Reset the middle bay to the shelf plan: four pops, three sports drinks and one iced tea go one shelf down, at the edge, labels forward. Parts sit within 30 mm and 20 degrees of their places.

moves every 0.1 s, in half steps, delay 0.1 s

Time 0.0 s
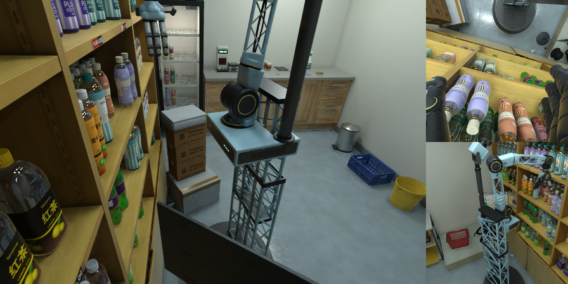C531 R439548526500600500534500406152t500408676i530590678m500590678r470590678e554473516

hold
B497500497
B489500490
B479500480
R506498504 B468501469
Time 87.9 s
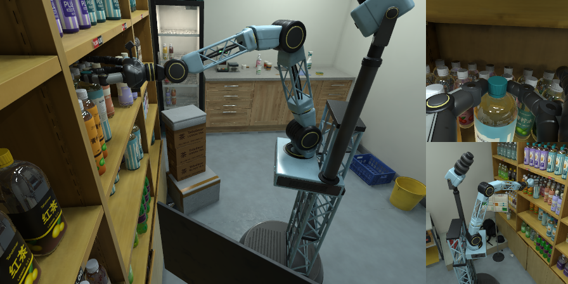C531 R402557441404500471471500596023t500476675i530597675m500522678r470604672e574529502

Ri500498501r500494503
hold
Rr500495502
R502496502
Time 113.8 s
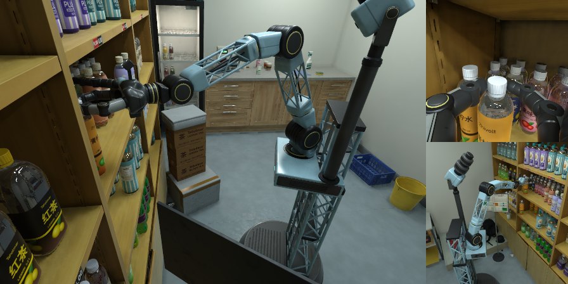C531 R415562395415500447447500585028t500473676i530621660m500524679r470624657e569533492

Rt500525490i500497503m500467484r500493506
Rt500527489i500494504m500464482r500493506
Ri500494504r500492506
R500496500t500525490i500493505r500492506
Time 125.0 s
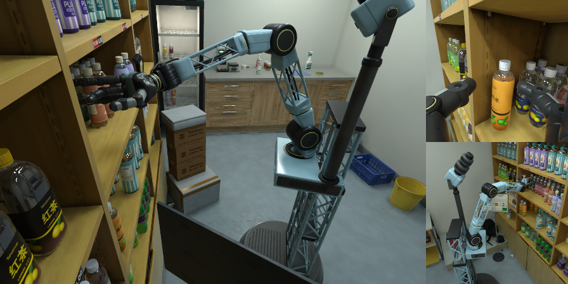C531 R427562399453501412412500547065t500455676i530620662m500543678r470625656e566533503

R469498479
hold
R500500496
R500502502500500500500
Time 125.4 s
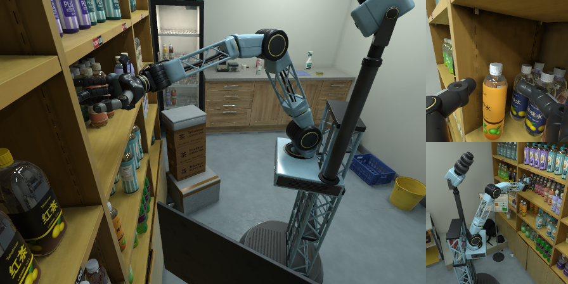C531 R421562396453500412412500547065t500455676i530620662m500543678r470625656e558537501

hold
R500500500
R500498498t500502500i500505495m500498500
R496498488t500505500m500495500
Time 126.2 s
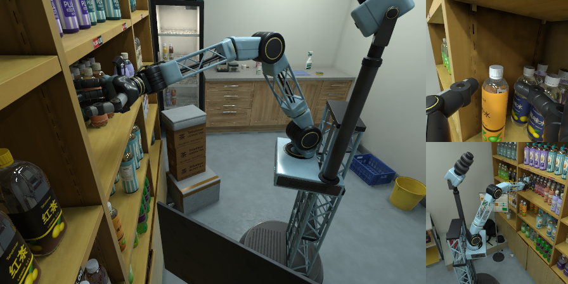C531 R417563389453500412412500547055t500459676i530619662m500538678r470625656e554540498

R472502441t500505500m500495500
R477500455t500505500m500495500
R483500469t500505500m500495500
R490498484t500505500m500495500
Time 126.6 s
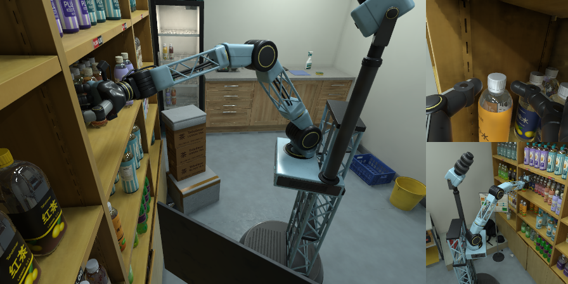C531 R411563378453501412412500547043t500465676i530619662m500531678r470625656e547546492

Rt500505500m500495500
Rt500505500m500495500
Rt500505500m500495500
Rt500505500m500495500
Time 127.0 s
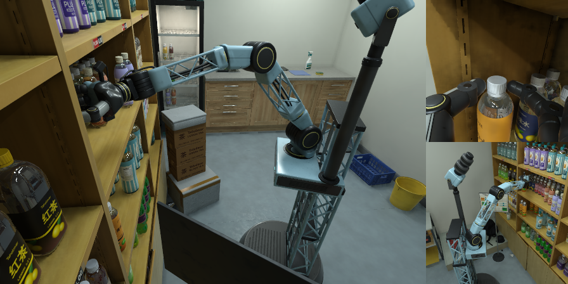C531 R411563377453500412412500547032t500471676i530619662m500525678r470625656e545548491

Rt500505500m500495500
Rt500501500m500499500
Rt500509497i500503497m500485495r500496503
Rt500518493i500499500m500471487r500493506
Rt500525489i500496503m500463481r500493506
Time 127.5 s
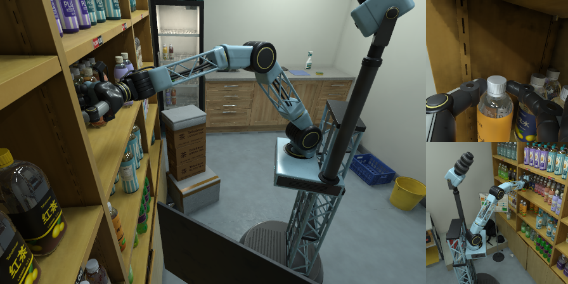C531 R411563377453500412412500547025t500474676i530618663m500522678r470623658e545548491

Ri500495504r500492506
Rt500525490i500497503m500463482r500492506
R500496502i500498501r500492506
R500492502i500498501r500492505
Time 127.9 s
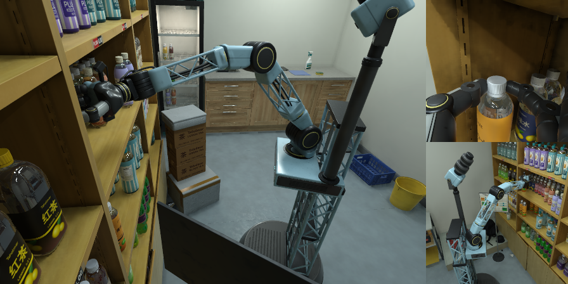C531 R411563377453500412412500547023t500475675i530610669m500521677r470613666e545548491

R502486502i500495503r500492505
R502482500500500502500i500494504r500492505
R504482500i500494504r500492505
Ri500496502r500492504
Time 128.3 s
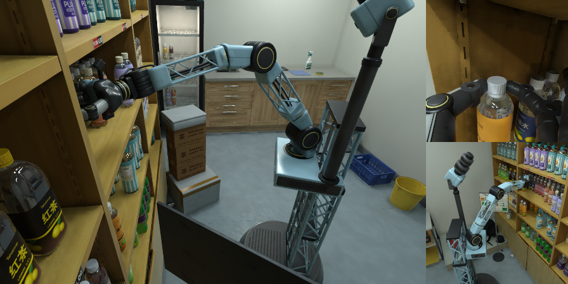C531 R410561377453500412412500547023t500475675i530605672m500522677r470604672e546547491

Ri500499500r500495502
R502494502
Ri500497501r500497501
hold
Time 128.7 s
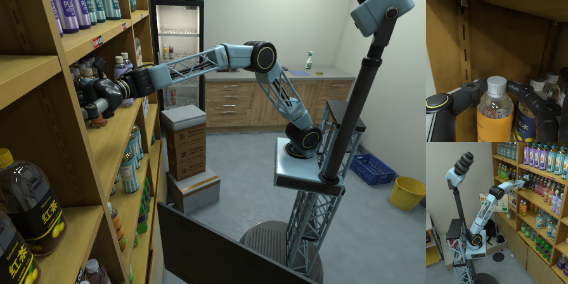C531 R411561377453500412412500547023t500475675i530603673m500522677r470597675e546547491

Ri500495502
R502494502i500495502
hold
hold
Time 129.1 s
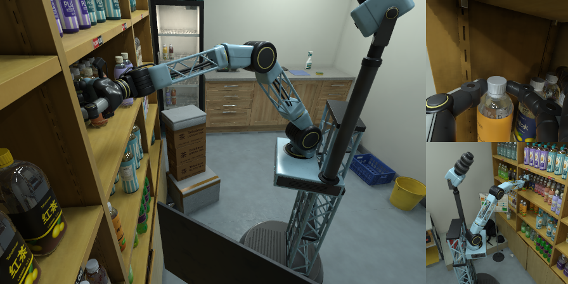C531 R411560377453500412412500547023t500475675i530596675m500522677r470595676e546547491

hold
R512496504
R526496505
R544496507
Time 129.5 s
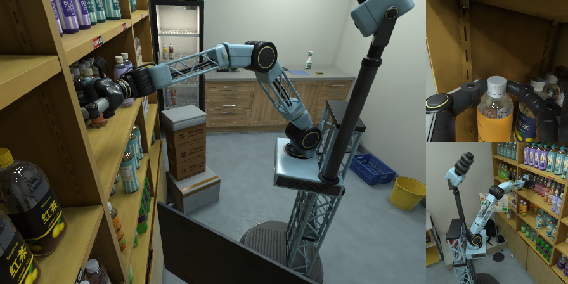C531 R412560377453500412412500547023t500475675i530595676m500522677r470595676e547547491

R556496508
R570498510
R584498513
R602496513
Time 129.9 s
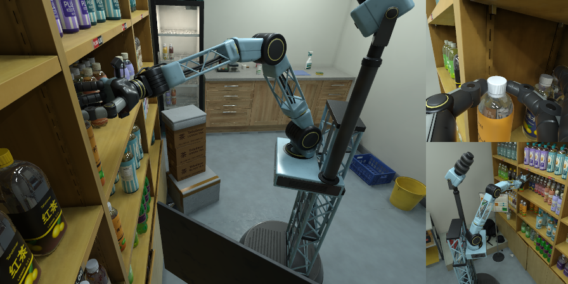C531 R423561379452500412412500548023t500475675i530595676m500522677r470595676e555540494

R610498513
R608506515
R595516519500498498500
R577530524
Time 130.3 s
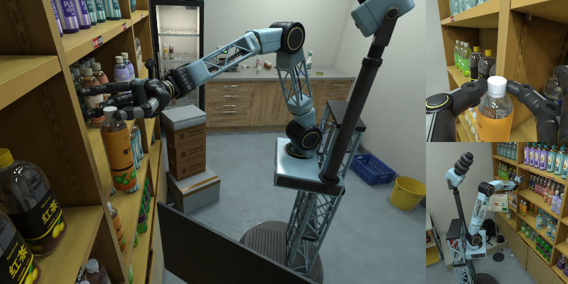C531 R445561382452499412412500548023t500475675i530595676m500522677r470595676e572530499

R561542528502496500500
R545558531502494500500
R531570533500494500500
R515588536500494500500
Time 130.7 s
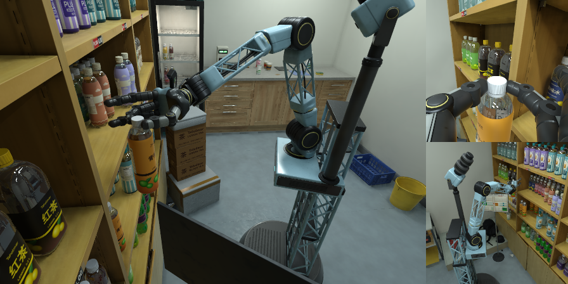C531 R457571387454500411411500546023t500475675i530595676m500522677r470595676e581526502

R503598540500492500500
R495606544500492500500
R493608546500492500500e446520496
R495608544500492500500
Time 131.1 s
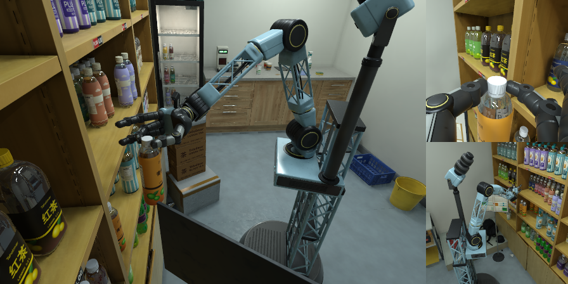C531 R458591395458499409409500542023t500475675i530595676m500522677r470595676e576528503

R497608544
R495610546500494498500
R495608546500492500500
R497608544500492500500
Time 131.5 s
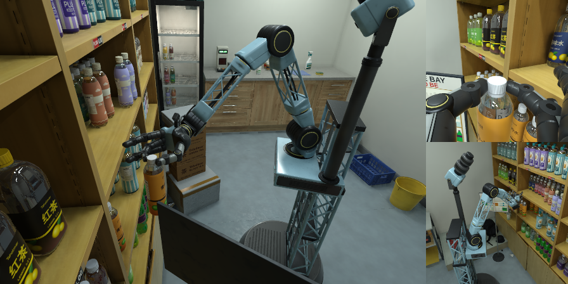C531 R457613404462500408408500538023t500475675i530595676m500522677r470595676e563534503

R495606544500494500500
R489598540500494500500e428548502
R481590535500494500500e430552500
R467578525500494500500
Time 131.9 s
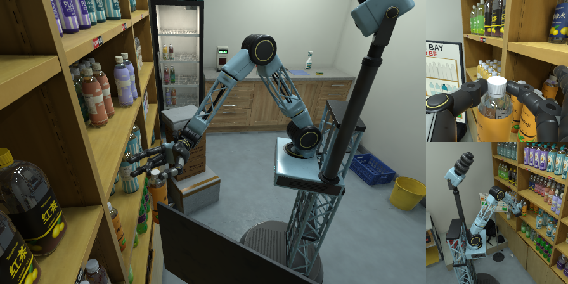C531 R456634412466499406406500534023t500475675i530595676m500522677r470595676e549543504

R453566521
R438548512500498500500
R426540506
R412526497500498500500
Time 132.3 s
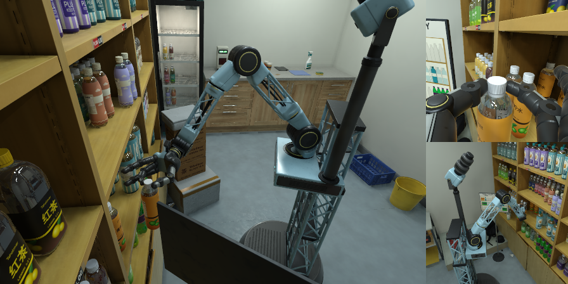C531 R445647416468499405405500532023t500475675i530595676m500522677r470595676e535554505

R404516493
R404508491
R412504491
R426502492
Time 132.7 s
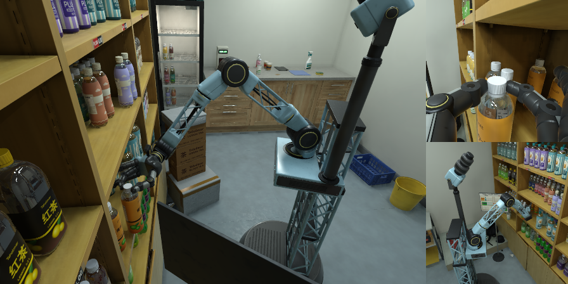C531 R426652414470500405405500530023t500475675i530595676m500522678r470595676e524566504

R440502494
R456504495
R470504497e488520488
R484506498
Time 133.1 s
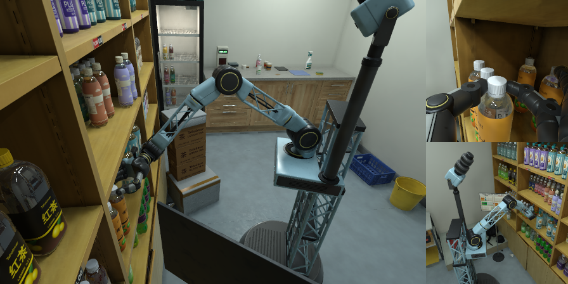C531 R415653413470500405405500530023t500475675i530595676m500522678r470595676e518574503

R496508498
R502508500
R502506502500502500500
R502504502
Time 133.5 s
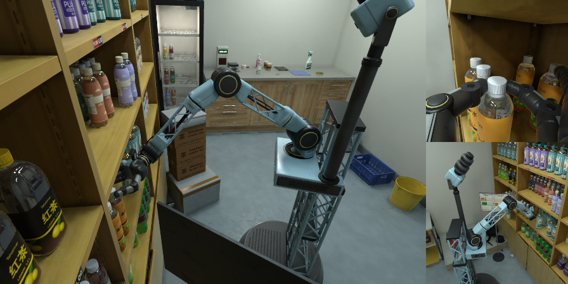C531 R413656413469500405405500531023t500475675i530595676m500522678r470595676e517577502

R502504500
hold
hold
R500502502
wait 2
R502506502t500512496m500479492
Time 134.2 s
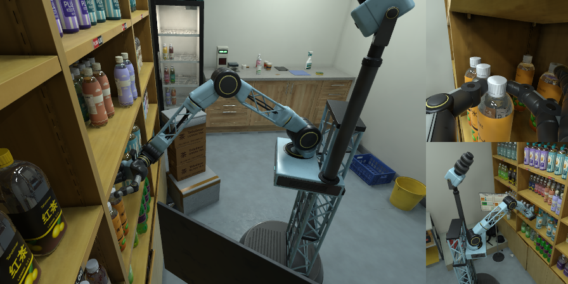C531 R413656413469500405405500531023t500476675i530595676m500522678r470595676e517577502

R502508502t500501500m500499500
Rt500499500m500501500
hold
R500504500t500499499m500499499
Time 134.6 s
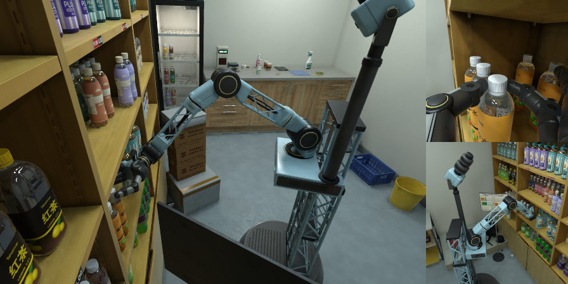C531 R413657413469500405405500531027t500474675i530595676m500525679r470595676e516577502

Rm500499499
R500498500t500495500i500502499m500503499r500502499
Rt500490501i500515492m500509500r500515492
Rt500490501i500517491m500511500r500517491
Rt500493501i500516490m500507500r500516490
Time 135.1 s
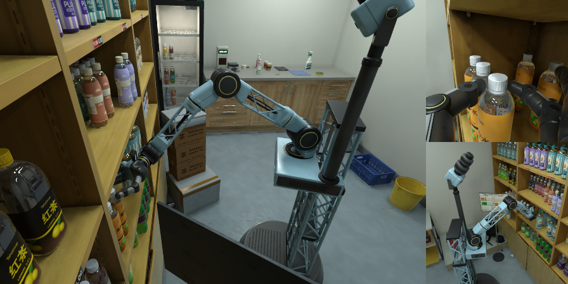C531 R413657413469500405405500531035t500470675i530600674m500528678r470599674e516577502

Ri500515489m500502500r500515489
Ri500512491r500513490
Ri500509493
R500500500
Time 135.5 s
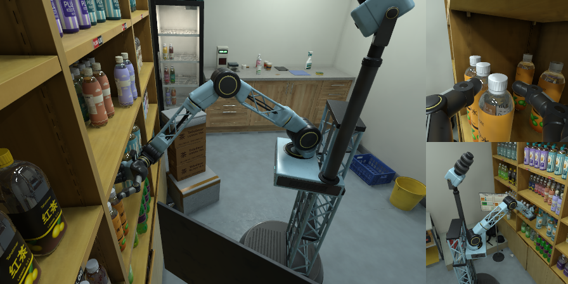C531 R413657413469500405405500531048t500464676i530621660m500535678r470620661e516577502

Rr500502498
hold
R500500500
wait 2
R506500516t500496500m500503500
R513500532t500493500m500507500
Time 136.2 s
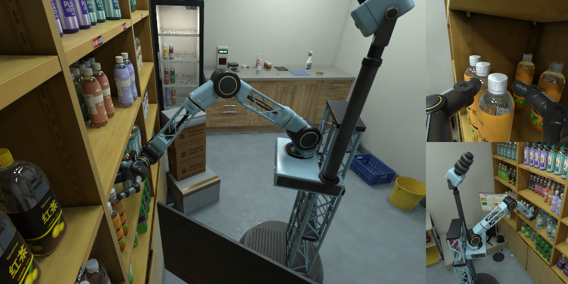C531 R413657413469500405405500531048t500463676i530624657m500535678r470624657e516577502

R523498547t500491500m500508500
R535498547m500506500
R559500540t500496500
R585502529
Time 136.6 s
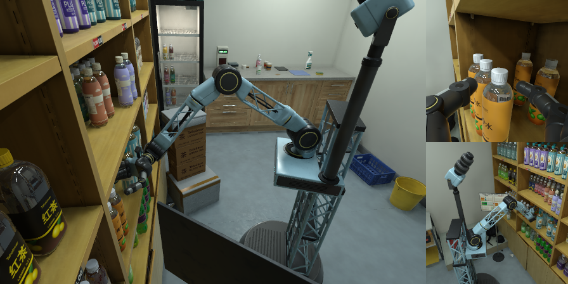C531 R417657421468500405405500532063t500456676i530624657m500542678r470624657e518574506

R605498521
R611498519500500500500
R603498531498506500500
R589498547496512500500e540454515
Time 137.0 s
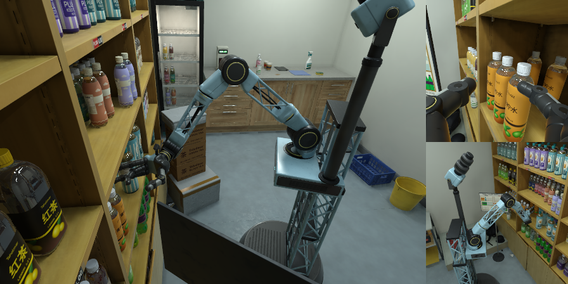C531 R437657426467500406406500533065t500455676i530624657m500543678r470624657e526564509

R562496566494520502500e533464519
R534494579494528504500e525472525
R505494588492534504500e515482528
R489494590492536504500e509490524
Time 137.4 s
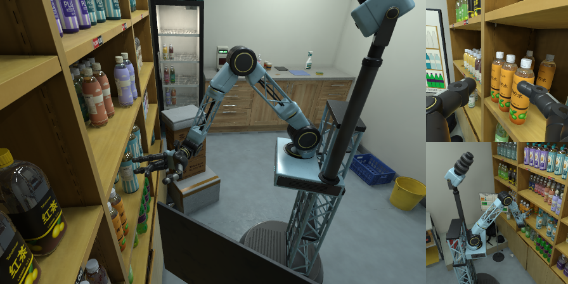C531 R450656438454496411411500546065t500454676i530624657m500543678r470624657e533555513

R475494589492538506500
R467492587492538506500
R461492587492538506500
R459494585492538508500
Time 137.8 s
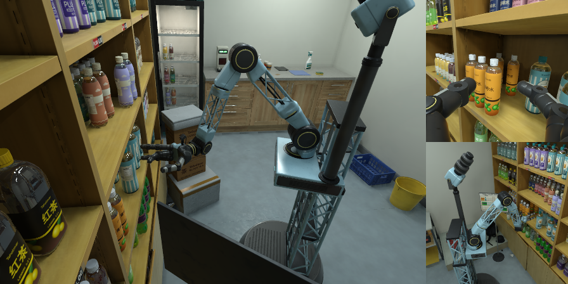C531 R446654456433490426426500567065t500454676i530624657m500543678r470625657e535554518

R457494585494538508500
R457494585494540508500
R460492579494538508500e490510504
R462494569496534508500e490512500
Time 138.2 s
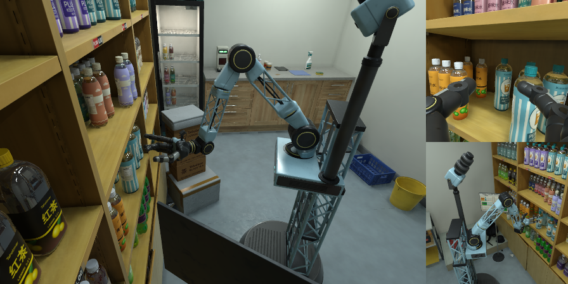C531 R437653474417484447446500584065t500454676i530624657m500543678r470625657e534555521

R464496549498524506500e490510500
R471498529498516504500
R470498509
R470500495498504500500
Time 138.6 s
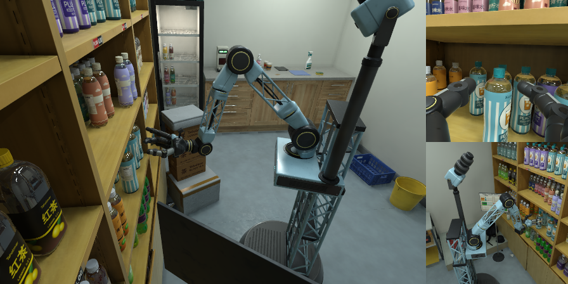C531 R431652485410479462461500592065t500454676i530624657m500543678r470625657e532557522

R480498493
R492498496
R500500500
hold
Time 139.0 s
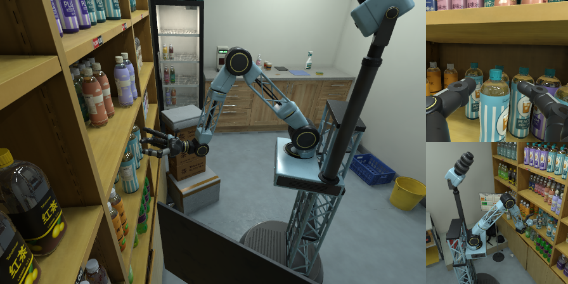C531 R426652485409479463462501593065t500454676i530624657m500543678r470625657e530558521

hold
hold
R486498494t500502500m500498500
R470498487t500505500m500495500
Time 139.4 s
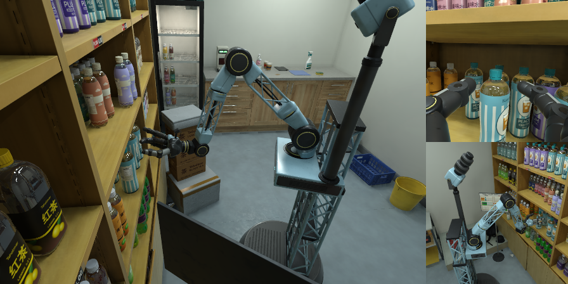C531 R426652485409479463463501593065t500454676i530624657m500543678r470625657e530559521

R449498476
R437500472t500505500m500495500
R435498470t500505500m500495500
R441498474502502500500t500505500m500495500
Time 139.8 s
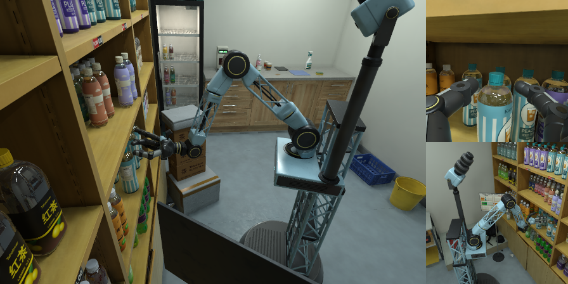C531 R415652480409479463462500593055t500459676i530624657m500538678r470625657e528561520

R453498481t500505500m500495500
R464498485t500505500m500495500e492510486
R480498491t500505500m500495500e496504488
Rt500505500m500495500
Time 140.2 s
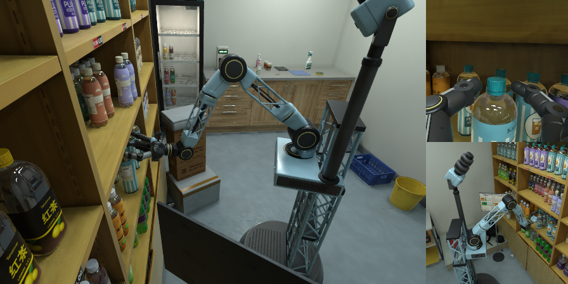C531 R406651476409479464463500593044t500465676i530624657m500532678r470625657e525565517

Rt500505500m500495500
Rt500505500m500495500
Rt500505500m500495500
R500500500t500505500m500495500
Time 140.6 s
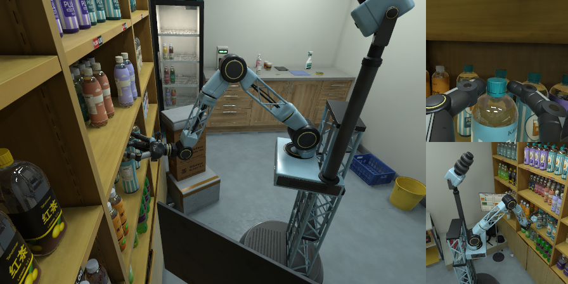C531 R406651476409479464463500593032t500470676i530624657m500526678r470625657e524565517

Rt500505500m500495500
Rt500501500m500499500
Rt500509497i500499501m500486495r500497503
Rt500519493i500495504m500472488r500495505
Rt500526489i500491507m500462481r500493506
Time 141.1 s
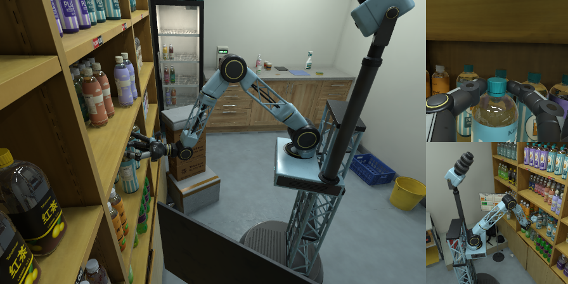C531 R406651476409479464463500593026t500473676i530624658m500523678r470624657e524565517

Rt500525489i500492506r500492506
R502498500t500525489i500492506r500492506
R500494500i500492505m500463482r500492506
R500488502i500492505r500492505
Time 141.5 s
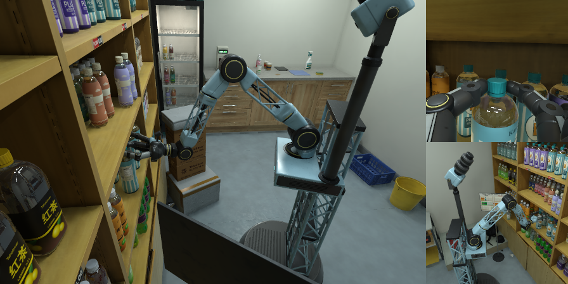C531 R406651476409479464463500593023t500475675i530614665m500522677r470615665e524565517

R500482502i500492505r500492505
Rt500524490i500492505m500462481r500492505
Ri500492505r500492505
Ri500492504r500492504
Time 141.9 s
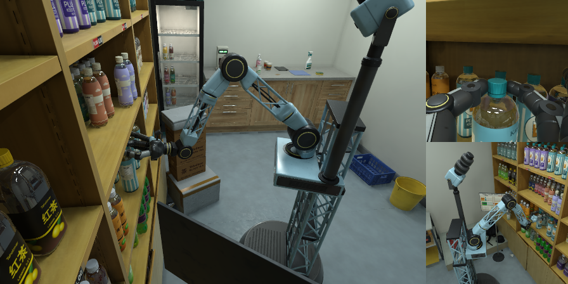C531 R406650476409479464463500593023t500476675i530604672m500522678r470605671e525564517

R500490500
hold
R504492502i500497501r500497501
R510496504500502500500
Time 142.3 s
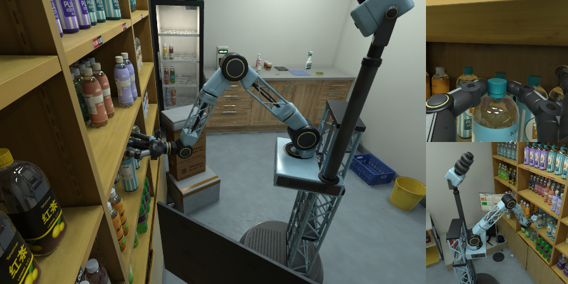C531 R406649476409479464463500593023t500476675i530597675m500522678r470597675e526563517

R516496508500506500500
R518494511500508500500
R518496513500514500500
R516496512500518500500
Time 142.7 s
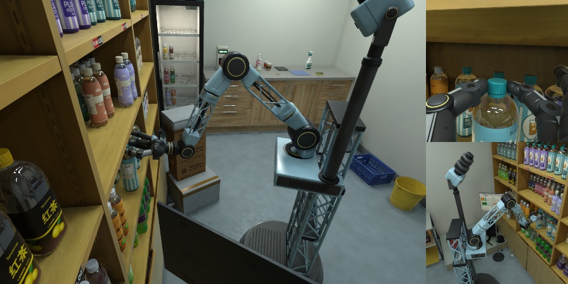C531 R408649477408480467466500594023t500476675i530594676m500522678r470595676e527562517

R514496512500524500500
R514494514498528502500
R508494514498532502500
R502494514500534500500
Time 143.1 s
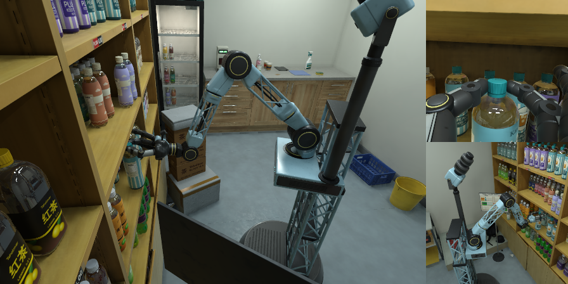C531 R411649481404479481481500598023t500476675i530594676m500522678r470595676e528561514

R496494512500536500500
R494494512500538500500
R492496512500540500500
R492494512500540502500
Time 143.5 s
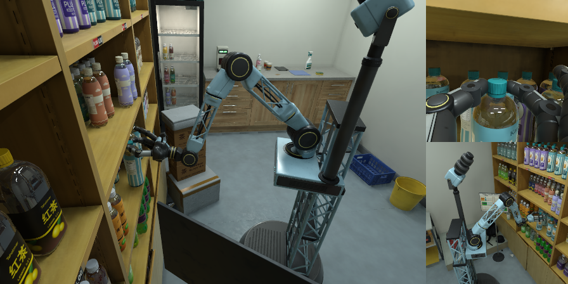C531 R410649484402480505505500600023t500476675i530594676m500522678r470595676e528561508

R494496512498538502500
R492496512498538500500
R492494512500538500500
R492494512500538500500
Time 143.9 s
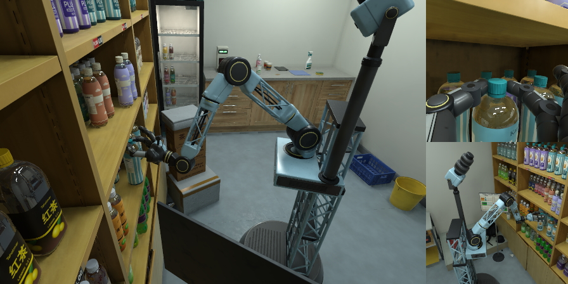C531 R409648487407479530531500595023t500476675i530594676m500522678r470595676e525565502

R490496514500538500500
R490494514500538500500
R488494514500538500500
R485494518500536502500
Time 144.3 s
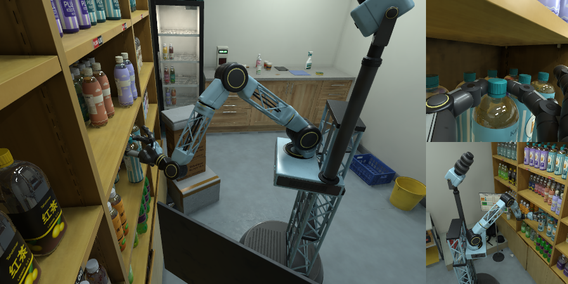C531 R407648490418479553554500584023t500476675i530594676m500522678r470595676e522571496

R485496520500532502500
R485496520500528500500
R487494518500524500500
R487496518500520500500
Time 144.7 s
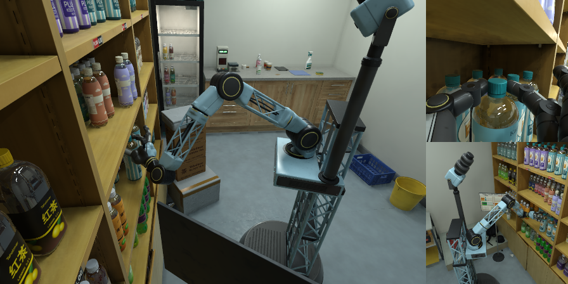C531 R404648494432479571572500569023t500476675i530594676m500522678r470595676e517579492

R490498516500514502500
R492500514500508502500
R496502510500504500500
R498506506
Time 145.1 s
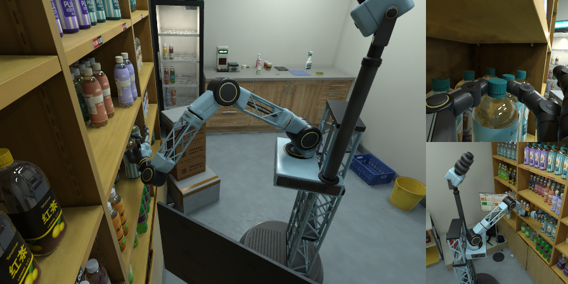C531 R402648498440479578579500561023t500476675i530594676m500522678r470595676e514584491

R500508502
R500508500
R502504500
R502502500
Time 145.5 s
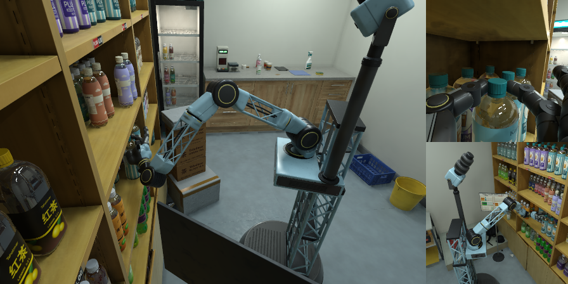C531 R402651498441479578580500560023t500476675i530594676m500522678r470595676e513585491

R502504500
hold
hold
R502506500t500518494m500470487
R502508500t500506498m500489496
